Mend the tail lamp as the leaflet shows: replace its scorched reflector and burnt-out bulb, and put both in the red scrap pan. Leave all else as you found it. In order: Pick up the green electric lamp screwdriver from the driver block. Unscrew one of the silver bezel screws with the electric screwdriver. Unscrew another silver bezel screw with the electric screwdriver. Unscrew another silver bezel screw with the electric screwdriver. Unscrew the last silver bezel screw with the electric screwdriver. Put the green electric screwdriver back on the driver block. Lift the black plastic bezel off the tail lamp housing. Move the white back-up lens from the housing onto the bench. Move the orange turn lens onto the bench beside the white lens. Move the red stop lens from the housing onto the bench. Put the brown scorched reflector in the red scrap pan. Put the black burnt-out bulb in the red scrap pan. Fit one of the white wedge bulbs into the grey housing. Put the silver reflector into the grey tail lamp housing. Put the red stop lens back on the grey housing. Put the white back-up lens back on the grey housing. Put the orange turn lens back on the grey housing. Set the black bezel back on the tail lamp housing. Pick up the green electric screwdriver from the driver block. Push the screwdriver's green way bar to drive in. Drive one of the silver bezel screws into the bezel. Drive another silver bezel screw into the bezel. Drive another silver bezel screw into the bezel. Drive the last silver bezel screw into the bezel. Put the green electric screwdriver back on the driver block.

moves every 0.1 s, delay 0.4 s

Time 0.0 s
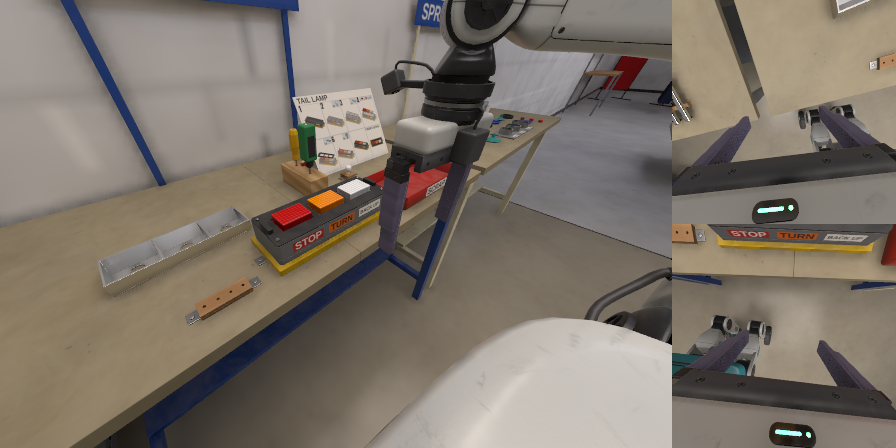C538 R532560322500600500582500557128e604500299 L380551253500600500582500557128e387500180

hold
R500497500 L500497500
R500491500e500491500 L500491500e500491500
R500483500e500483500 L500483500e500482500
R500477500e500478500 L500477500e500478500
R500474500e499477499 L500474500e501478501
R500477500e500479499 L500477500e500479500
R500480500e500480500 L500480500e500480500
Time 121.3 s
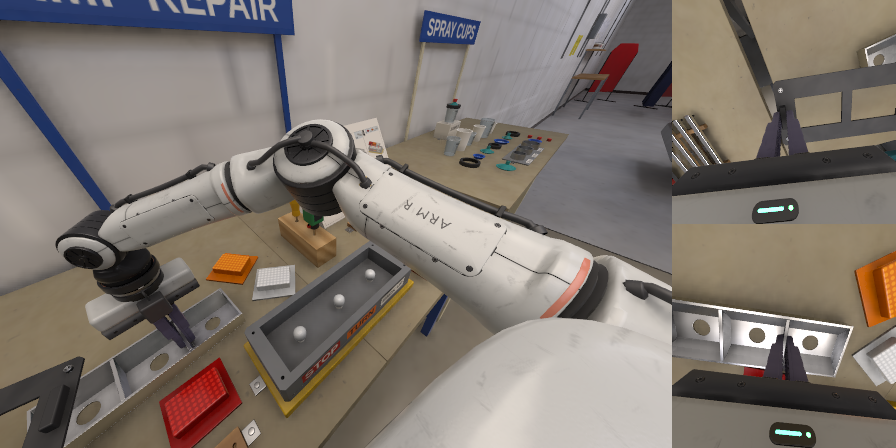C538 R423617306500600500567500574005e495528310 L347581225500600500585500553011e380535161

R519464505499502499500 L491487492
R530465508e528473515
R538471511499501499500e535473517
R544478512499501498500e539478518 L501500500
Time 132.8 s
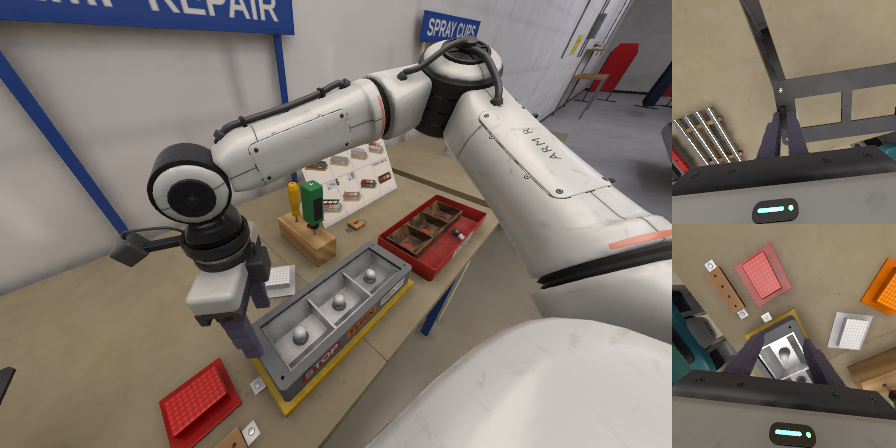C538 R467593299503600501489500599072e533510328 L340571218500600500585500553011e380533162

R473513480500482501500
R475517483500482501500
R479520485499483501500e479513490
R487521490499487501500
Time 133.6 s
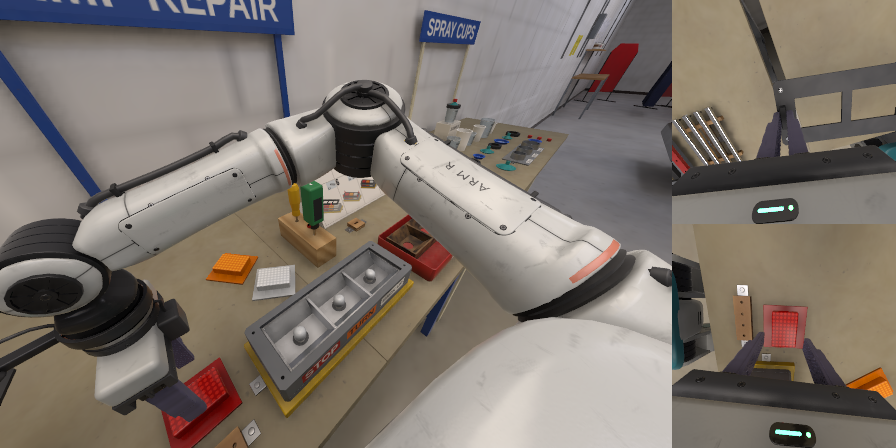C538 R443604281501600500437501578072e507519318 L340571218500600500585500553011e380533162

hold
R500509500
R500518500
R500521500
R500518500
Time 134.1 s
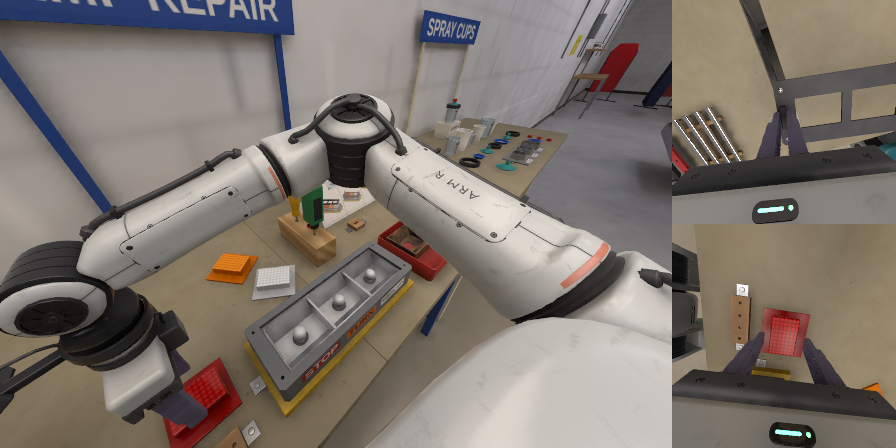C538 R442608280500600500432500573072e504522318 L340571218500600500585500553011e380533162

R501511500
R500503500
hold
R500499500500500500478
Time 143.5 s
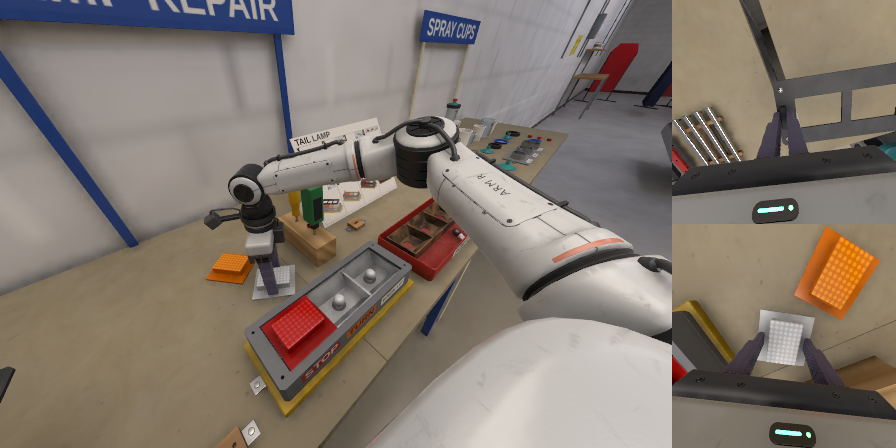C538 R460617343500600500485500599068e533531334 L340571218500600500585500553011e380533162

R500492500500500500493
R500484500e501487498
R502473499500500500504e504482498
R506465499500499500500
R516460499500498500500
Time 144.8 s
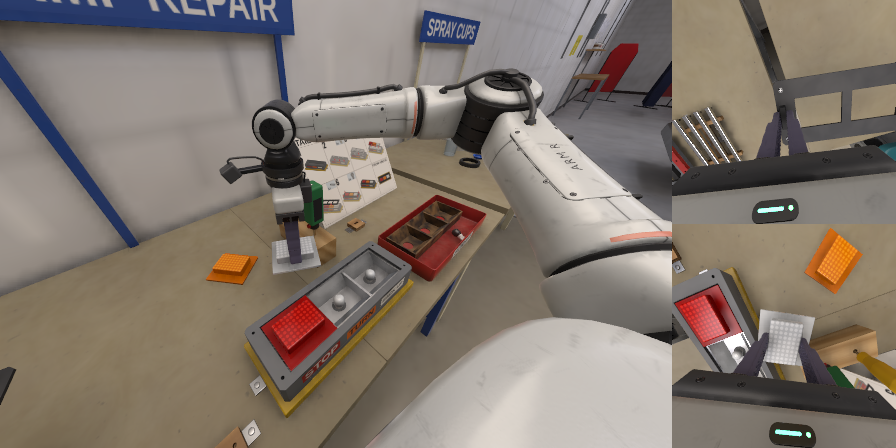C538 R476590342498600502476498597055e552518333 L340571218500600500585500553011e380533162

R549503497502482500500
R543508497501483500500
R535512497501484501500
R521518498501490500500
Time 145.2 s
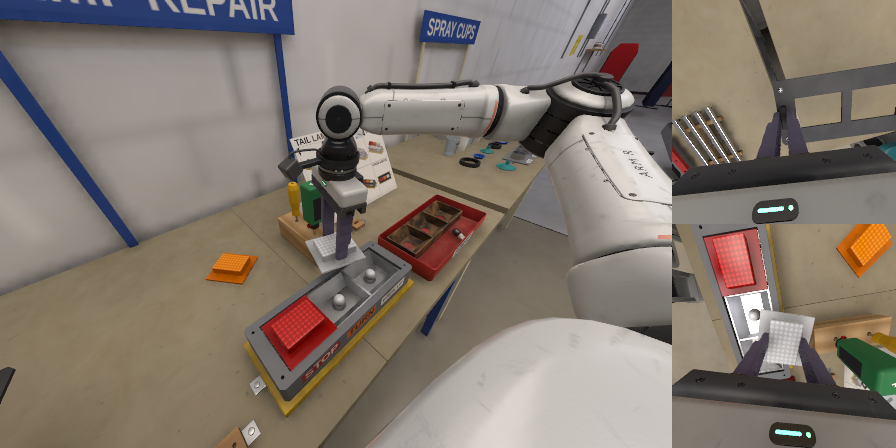C538 R501586340497600504454495589055e575519329 L340571218500600500585500553011e380533162

R508521499500496500500
R501514500
R500505501
hold
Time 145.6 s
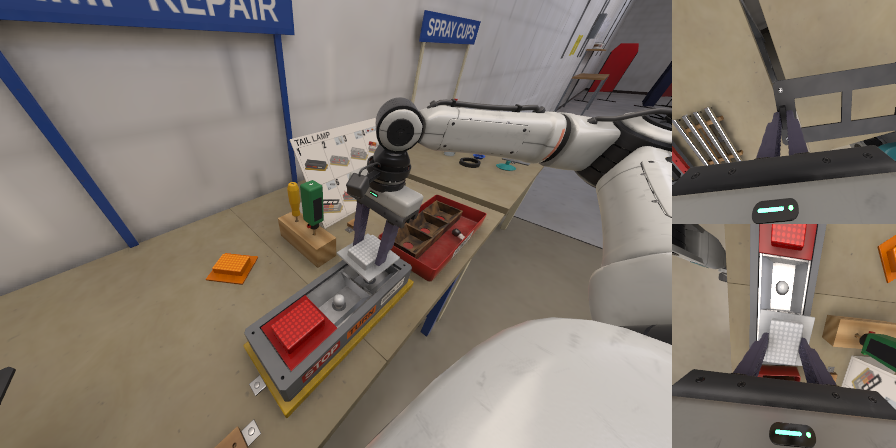C538 R519590339494600505433492574055e595527322 L340571218500600500585500553011e380533162

hold
hold
hold
hold
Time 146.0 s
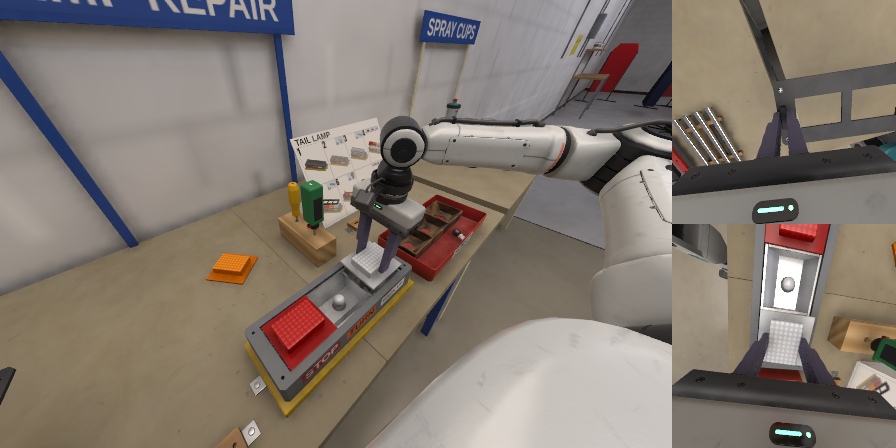C538 R520595339494600505432492573055e597530321 L340571218500600500585500553011e380533162

R499503499501499500500
R498507499
R499508500500500500500
R500506500
R502503499
R504502498
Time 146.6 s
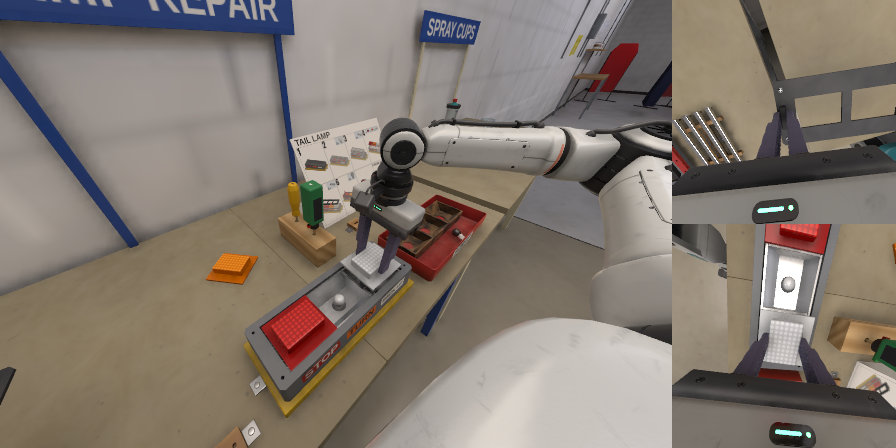C538 R519596339494600506432492572055e597530321 L340571218500600500585500553011e380533162

R503502499498500498500
R502503500496500496500
R501504500496500496500
R500505501497500497500
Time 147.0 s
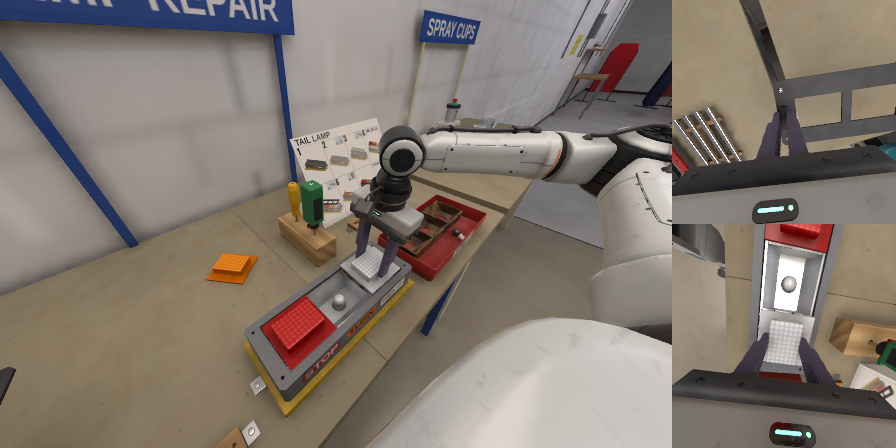C538 R520598338494600506432492573055e597531321 L340571218500600500585500553011e380533162

hold
hold
hold
R500501500500500500517
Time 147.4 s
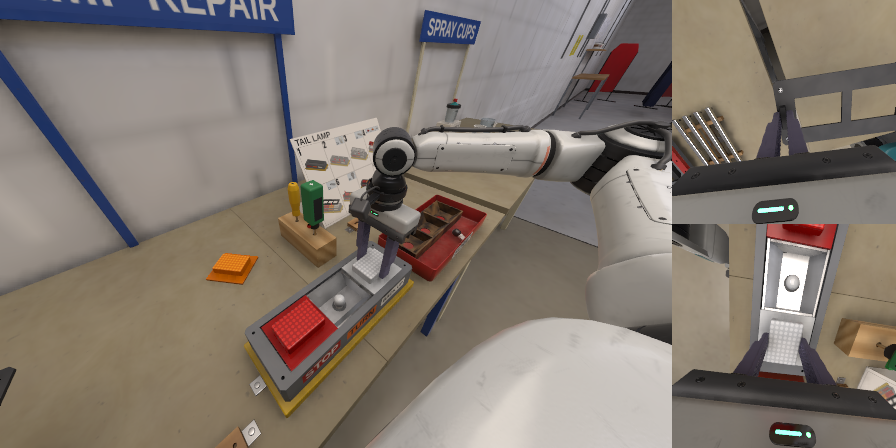C538 R520599338498600501431498573055e596530322 L340571218500600500585500553011e380533162

hold
hold
hold
hold
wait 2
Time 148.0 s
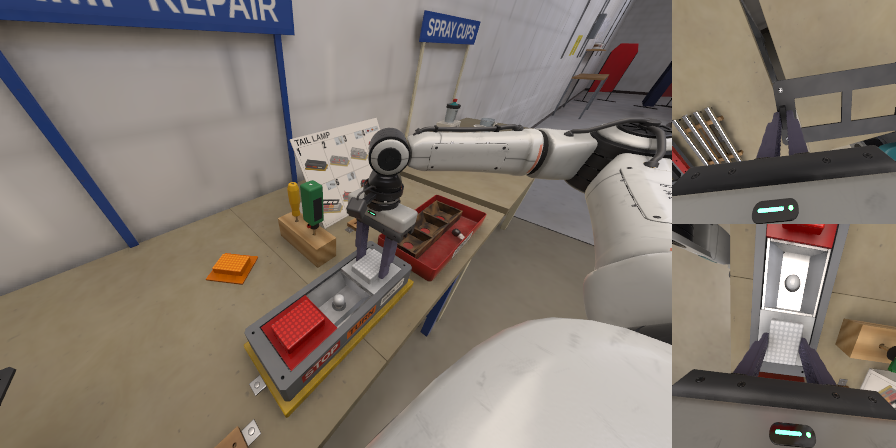C538 R520600339500600500431500573061e594530323 L340571218500600500585500553011e380533162

hold
R500487500
R497475499500501501500e498490499
R481475493499506501500
R463483488498511502500
R451491488498513503500
R447496492498514503500e458485515
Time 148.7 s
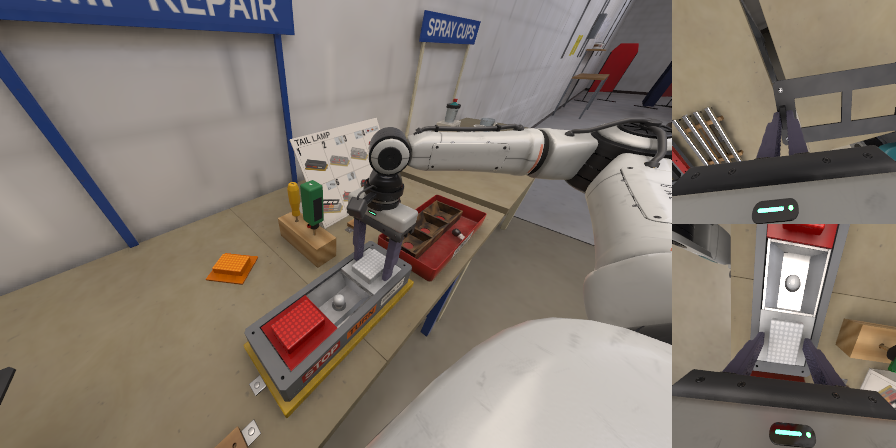C538 R520598338500600500431500573072e594530323 L340571218500600500585500553011e380533162

R447501496498514503500e456487513
R447504499498514504500e458492510
R447508503498514504500e459497508
R447510506498514504500
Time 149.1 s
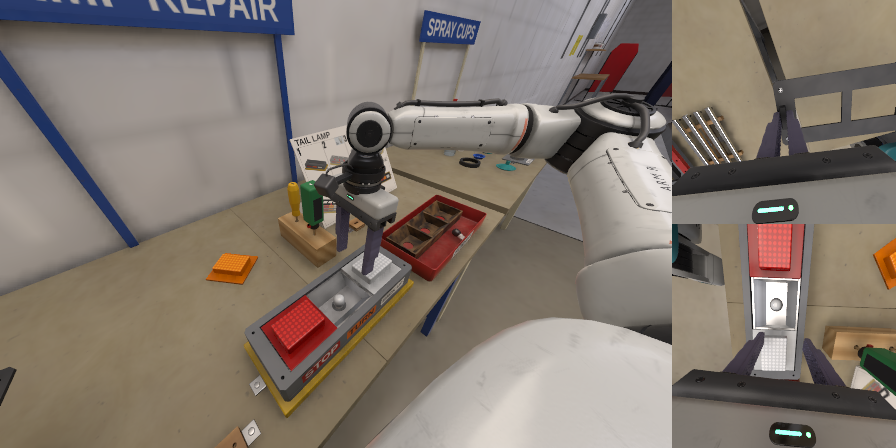C538 R509590335497600498440500580072e583523328 L340571218500600500585500553011e380533162

R447512508499514505500
R448513510500514505500
R450514513500514505500
R450514516500514505500e460508498
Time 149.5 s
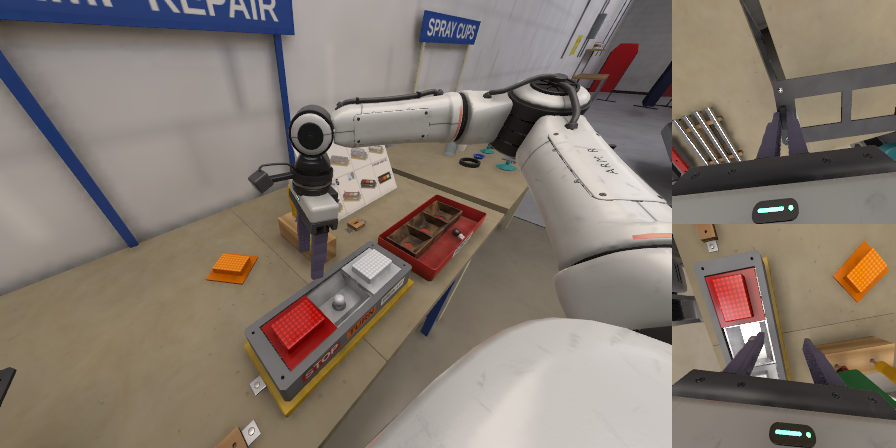C538 R483591334492600496461500592072e563519332 L340571218500600500585500553011e380533162

R451515519500514505500e459510496
R452516522500514504500e459514493
R455516525501513504500e460517491
R459514527501513505500e463515489
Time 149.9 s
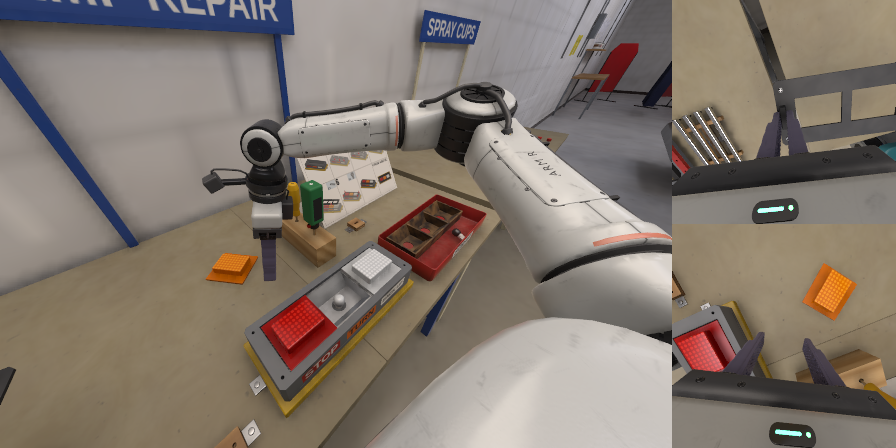C538 R460597338485599497482500598072e544522334 L340571218500600500585500553011e380533162

R468511525501511504500e471515489
R478508522502508503500e476512491
R489505514502504502500e489506495
Re498504500
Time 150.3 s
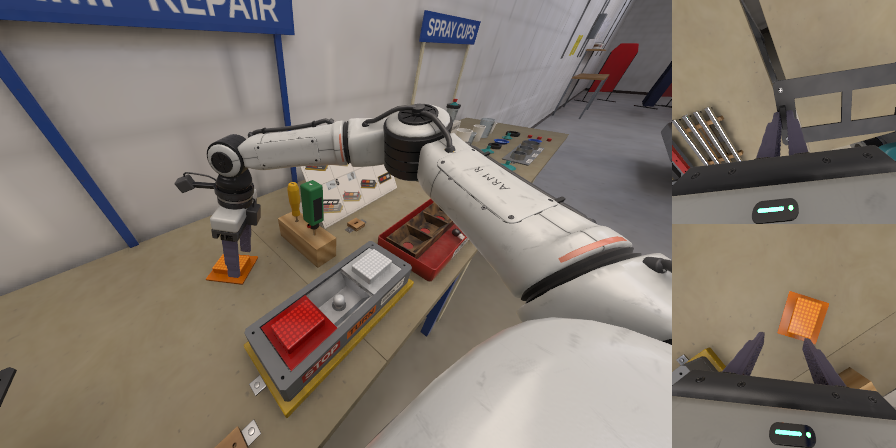C538 R439604347480598500502501600072e525528331 L340571218500600500585500553011e380533162

hold
hold
hold
hold
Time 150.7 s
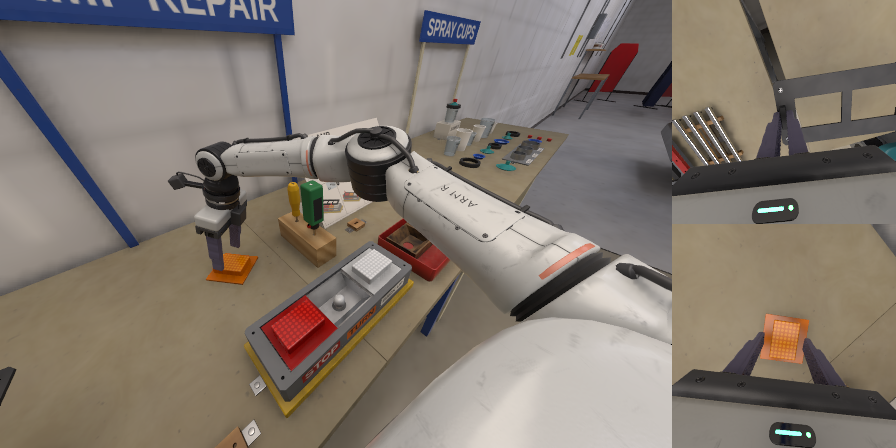C538 R428607355476597503515500599072e515533327 L340571218500600500585500553011e380533162

R500509500
R501518500
R501521500
R500518500
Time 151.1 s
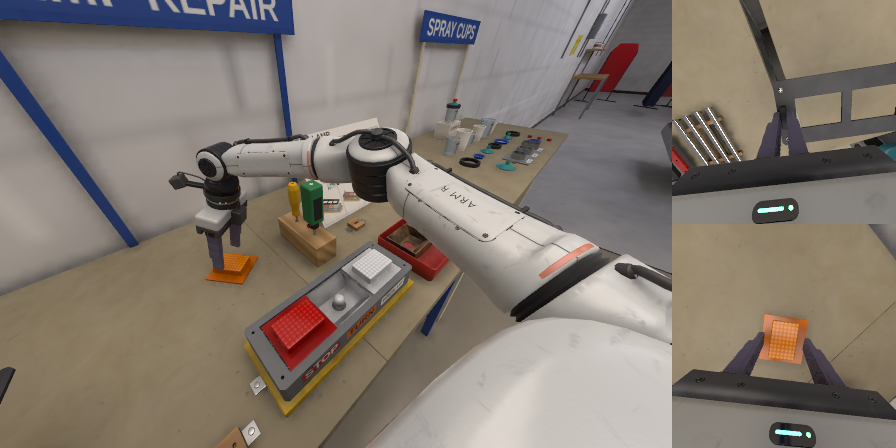C538 R428607355476597504515500599072e515533327 L340571218500600500585500553011e380533162

R500510499
hold
hold
R500500501500500500478
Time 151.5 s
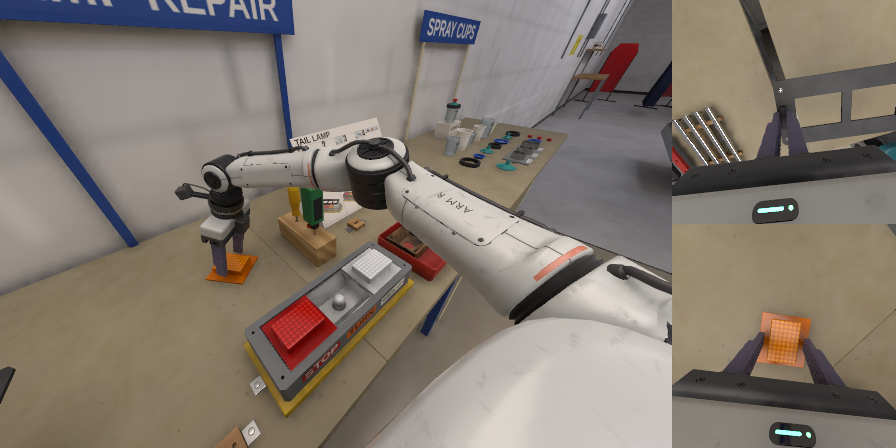C538 R428613355476597504515500599072e515536327 L340571218500600500585500553011e380533162

hold
hold
hold
hold
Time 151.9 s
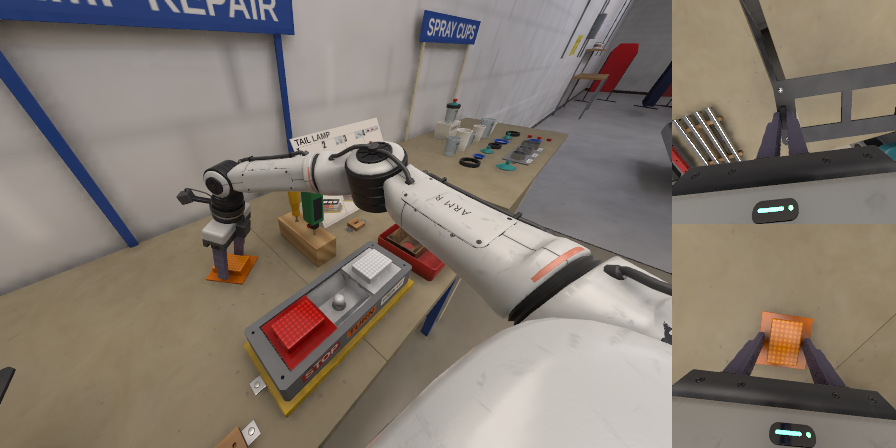C538 R428616355475597504515500599072e515538327 L340571218500600500585500553011e380533162

hold
hold
R500500500500500500493
hold
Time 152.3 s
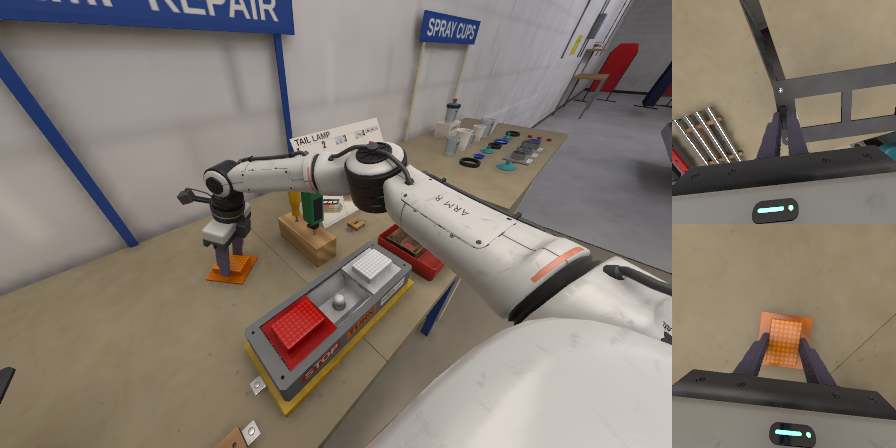C538 R428616355476597504515500599055e515538327 L340571218500600500585500553011e380533162

R500500500500500500504
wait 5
R500492500
R502485499500499500500e502488501
R511479495500495500500
R522476489500491499500
R533474485501488499500
R540474482501485499500
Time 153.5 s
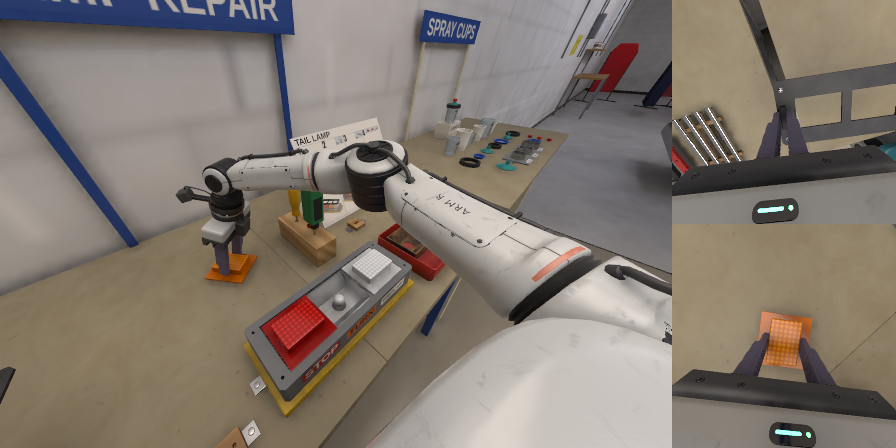C538 R428614355475597504514500599055e515537327 L340571218500600500585500553011e380533162

R543474480500484499500e545481509
R544476479500485498500e544482505
R545478478501485498500e543487503
R545478479501484498500e544489500
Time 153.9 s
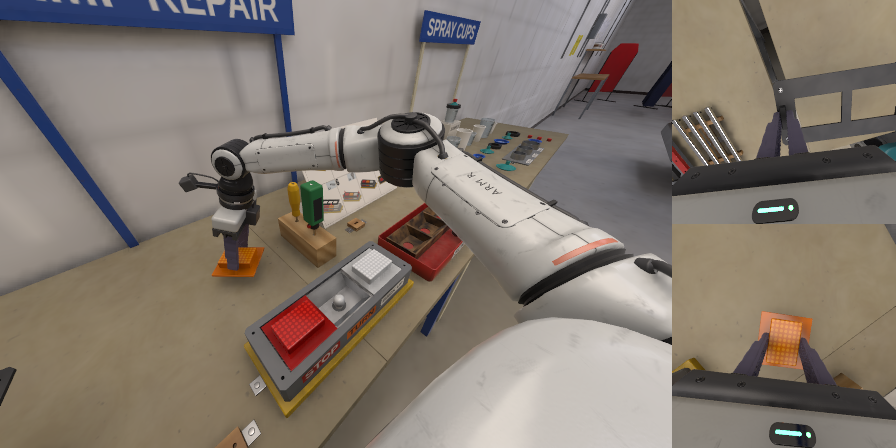C538 R439604350476597502500498600055e526529331 L340571218500600500585500553011e380533162

R546480479501484498500e543492498
R546481478501485499500e543495496
R546483479501485499500e544498494
R547485479501485499500e544500491
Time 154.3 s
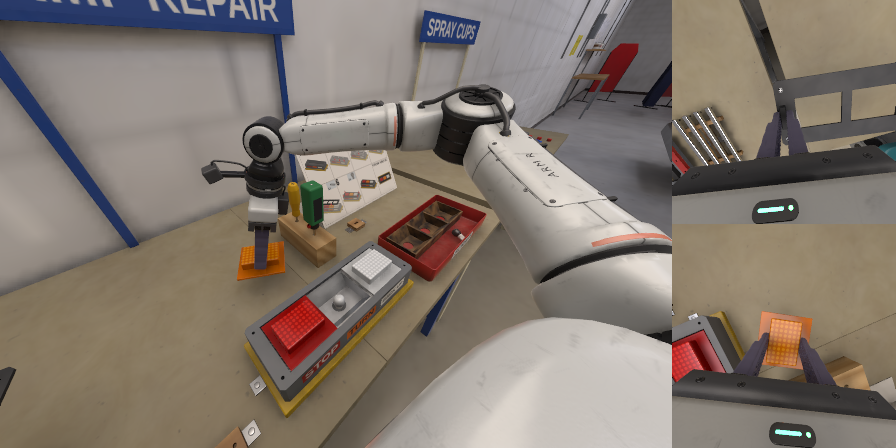C538 R459593341477597499476496597055e546522334 L340571218500600500585500553011e380533162

R548489478501485499500
R548495478501484499500
R542508481501485499500
R533520485500487499500
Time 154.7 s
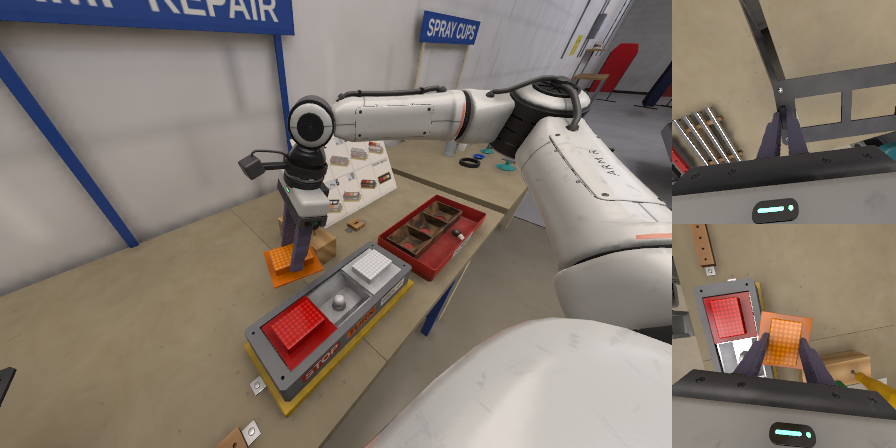C538 R479585332478598496455493589055e566519332 L340572218500600500585500553011e380533162

R519526491500491499500
R507525497500496499500
R501515500
R500505500
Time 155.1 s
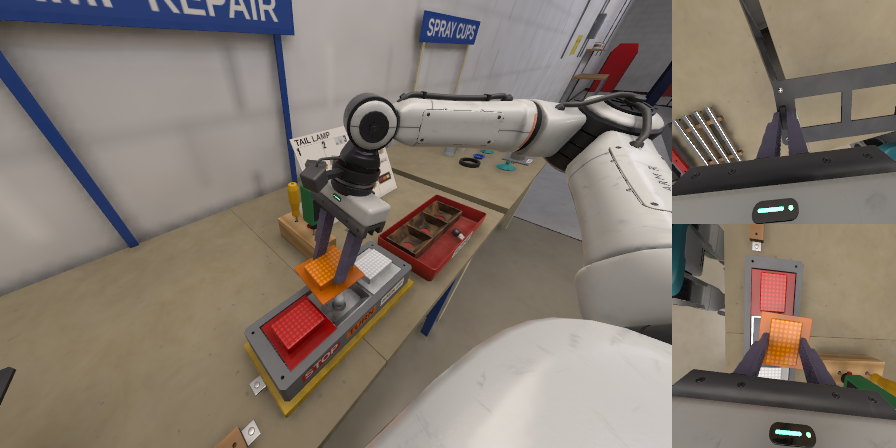C538 R497586323479598494436491577055e585523327 L340571218500600500585500553011e380533162

hold
hold
hold
hold
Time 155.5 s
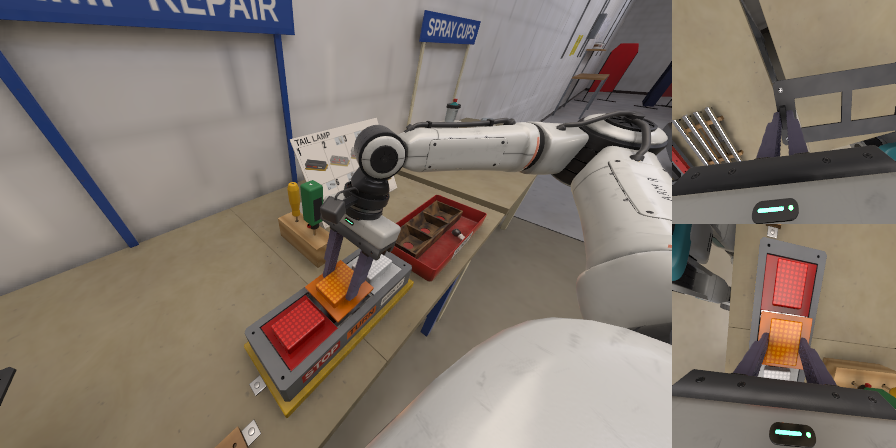C538 R501594321481598493432492573055e589528326 L340571218500600500585500553011e380533162

hold
R500502501
R501505501
R501506500
R501506499500499501500
R500504497
R500502495500500500500e498497500
